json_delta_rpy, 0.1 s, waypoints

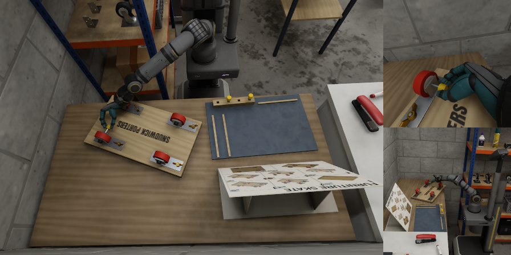R 546 -429 68, 77 -14 -62, -28 -95 -13, 16, tips 13 23 105, 20 52 105, 5 53 105. Base. Camera 973 -34 890, -44 -4 -90, 1 100 -5

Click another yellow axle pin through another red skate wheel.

{"arm": {"position": {"x": -9.9, "y": 5.1, "z": 0.0}, "grip": 0.25, "thumb": {"thumb_x": 0.0, "thumb_y": -1.4, "thumb_z": 0.0}, "index": {"index_x": 0.0, "index_y": 3.0, "index_z": 0.0}, "middle": {"middle_x": 0.0, "middle_y": 3.0, "middle_z": 0.0}}, "base": {"forward": -0.8, "left": -0.2, "turn_left": -0.1}}
